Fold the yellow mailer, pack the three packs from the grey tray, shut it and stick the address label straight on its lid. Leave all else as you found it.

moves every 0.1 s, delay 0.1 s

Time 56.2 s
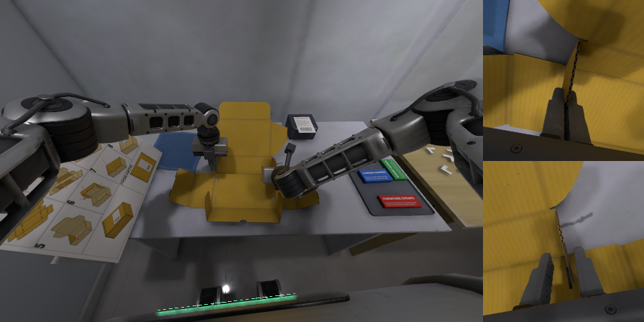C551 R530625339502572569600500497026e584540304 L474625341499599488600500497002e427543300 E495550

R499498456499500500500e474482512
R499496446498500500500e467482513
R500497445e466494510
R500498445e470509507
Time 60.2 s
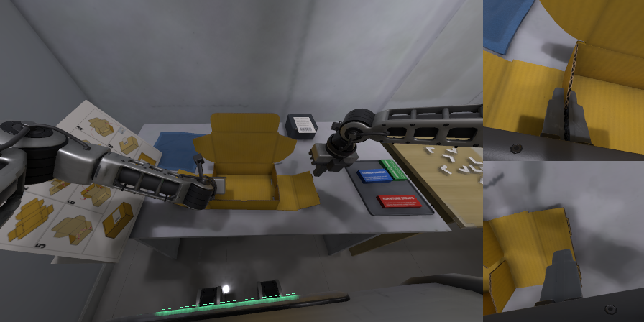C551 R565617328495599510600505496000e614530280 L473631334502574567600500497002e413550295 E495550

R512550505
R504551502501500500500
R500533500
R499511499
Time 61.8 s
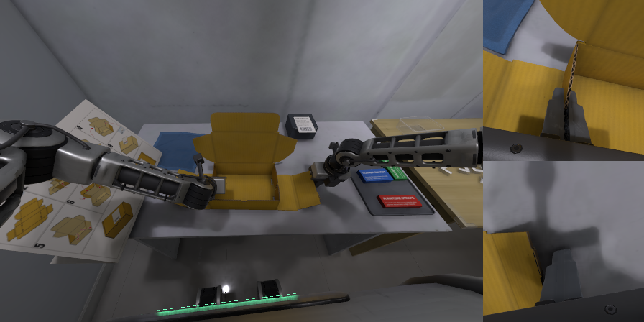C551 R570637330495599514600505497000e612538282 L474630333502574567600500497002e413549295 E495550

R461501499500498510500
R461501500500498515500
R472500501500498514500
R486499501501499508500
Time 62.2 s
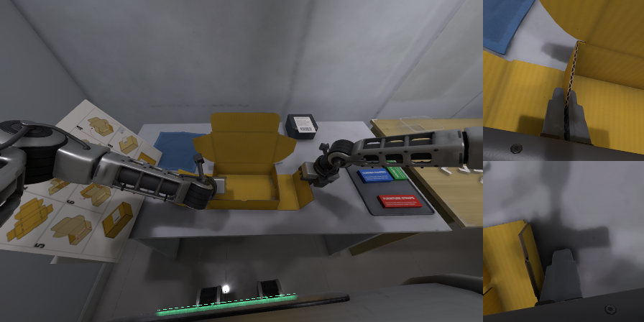C551 R556637329481597514598520499000e610540284 L474630333502574567600500497002e413549294 E495550

R493494501501499506500
R494487500501499507500
R489480501503499506500
R483474501506499503500
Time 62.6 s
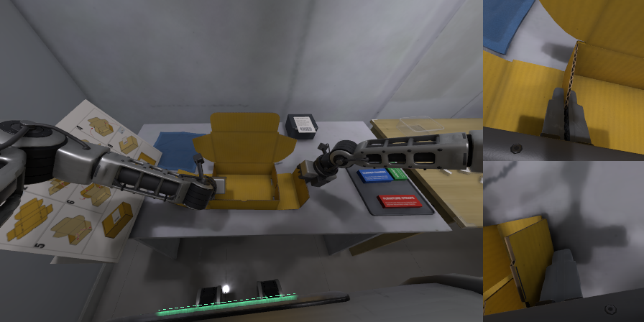C551 R552634330469594515595531501000e612540282 L473630333502574567600500497002e413549294 E495550

R475472500506500498500
R469475500506501491500
R466481500506503484500
R468486500506505479500
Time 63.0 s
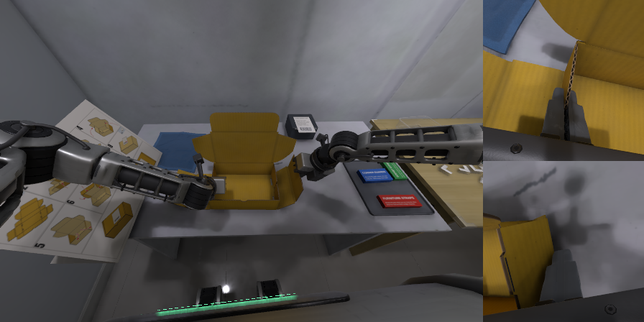C551 R544623330474594524596526502000e611537283 L473630333501574567600500498002e412550295 E495550

R475487503506506480500
R485486505505505484500
R494487505503505484512
R499490501502507480500
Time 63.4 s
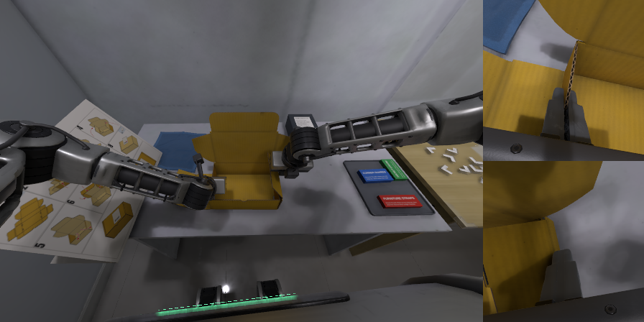C551 R534617331503595532600499496000e597535298 L473630333502574567600500497002e413549294 E495550

R496494499502508479540
R489500499502506484540
R481507500503502495516
R483515501504498504500
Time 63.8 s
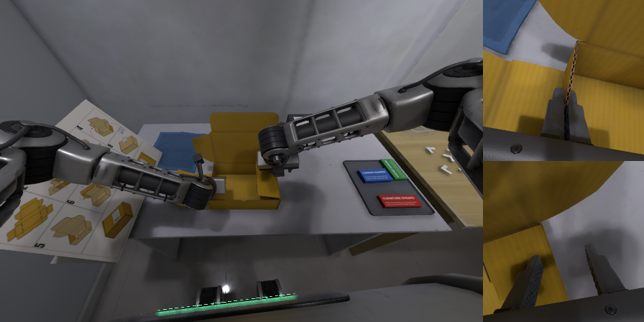C551 R532614331531589533595472486051e580534307 L473630333501574567600500498002e413550295 E495550

R488519502505497507491
R496520501505497506500
R503520500507498504500
R507519500508499502500
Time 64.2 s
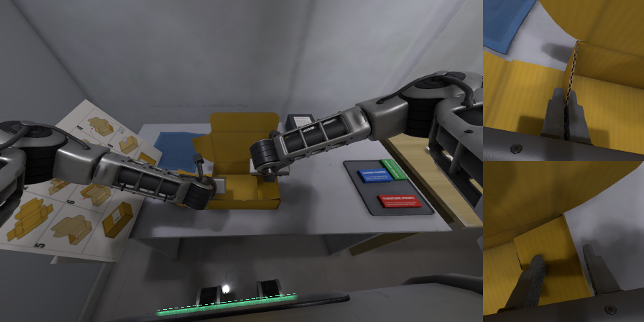C551 R526620331524588540597479487046e577539307 L473630333501574567600500498002e413550295 E495550

R508518500508500500492
R508516501509500500500
R507514502509496502479
R506512503509490506500
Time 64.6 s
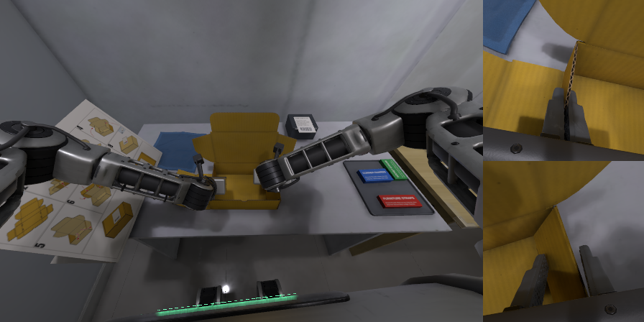C551 R529627331522583552597483485039e578544306 L473630333501573568600500498002e413550295 E495550

R504515502506489505490
R504515501502495497490e496504501
R504513501500499491495 L500508498
R503515501499501489500
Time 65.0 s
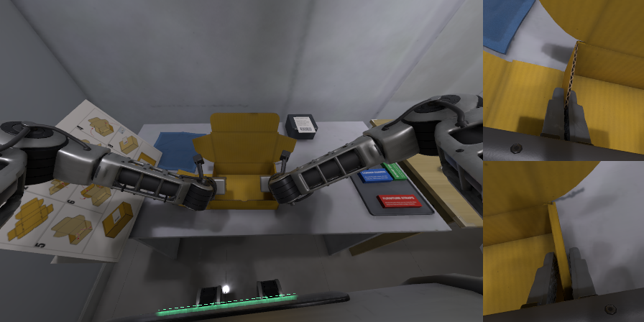C551 R530630332510578562599489497016e583545304 L473630333502573568600500497002e413550295 E495550

R504517501499502489500
R505518500499501490500
R505519500499501492506
R505520500
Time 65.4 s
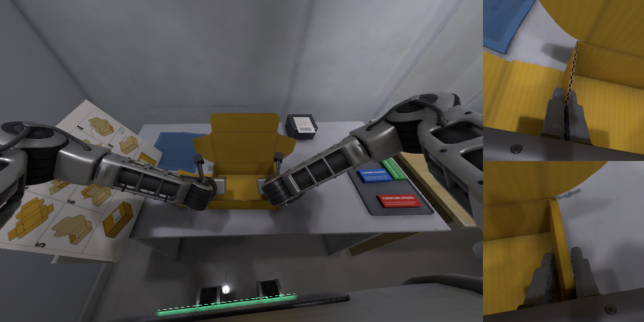C551 R531632333519576562597477498021e577546307 L473630334502573568600500497002e413550295 E495550

R505515501501502497503
R504515502
hold
hold
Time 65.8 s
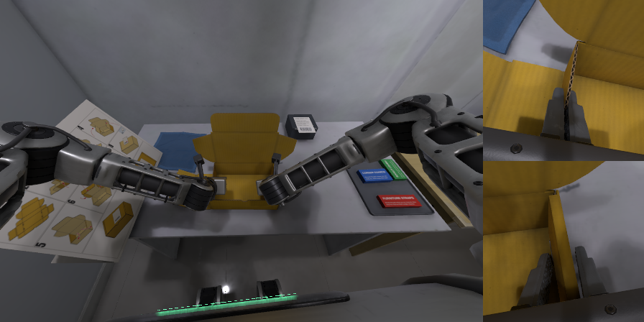C551 R532634332523578559596473498029e576547307 L474630334502573568600500497002e413550295 E495550

L502507499
L504505499
L505502500
R503513503 L506499501500501500512
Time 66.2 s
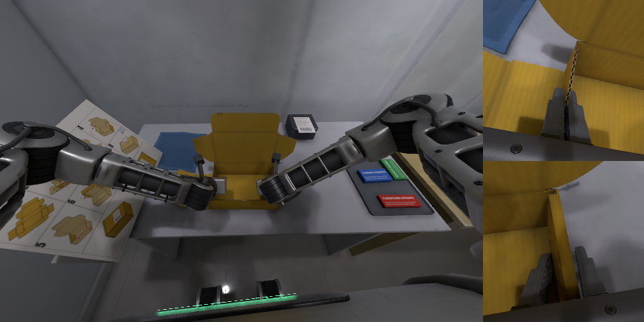C551 R532634332523578558596473498029e576547307 L474630334501574568600500498002e413550295 E495550

R503509503 L506498501
R503505503 L504495501499501500500e500493502
R503504503 L499476499493500499500e494474503
L493458497486500499496
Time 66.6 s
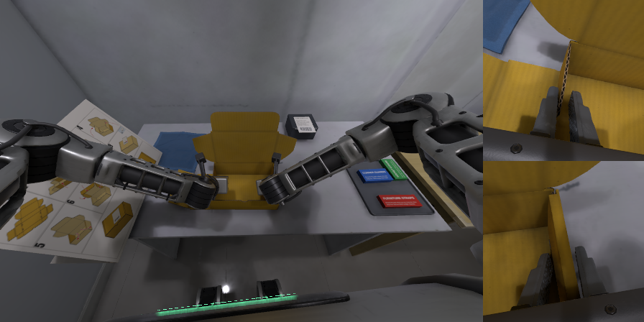C551 R532633331523578558596473498029e576547306 L475629333502575567600500497014e414549295 E495550

R503505502 L476463498482501500500
L459479500480502499497
L448492502480501498500e463470475
L444499503481501499494
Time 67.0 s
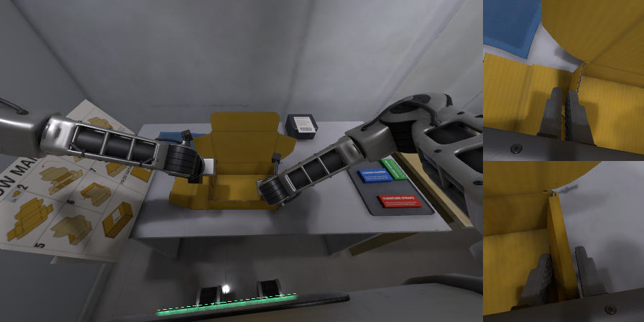C551 R532633331523577559596473497029e576547306 L465615332503588547600498496006e402532291 E495550

L443501504482501499500
L445505503483500499500
L458521502486500499500
Re498505499 L474538502491501500500e499525500
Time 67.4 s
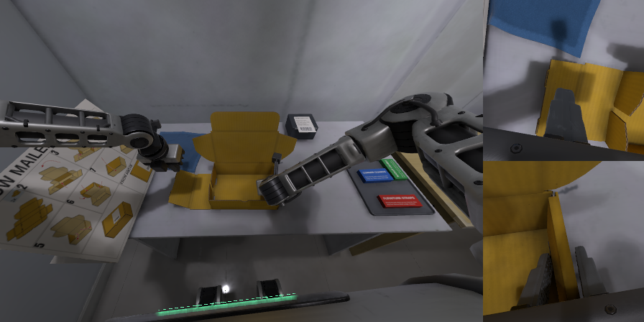C551 R532633331523577559596473497029e576547307 L444614333505597525600496496000e390526282 E495550

L487551501e506532506
L496552500
L500533500
L501511501500500500500
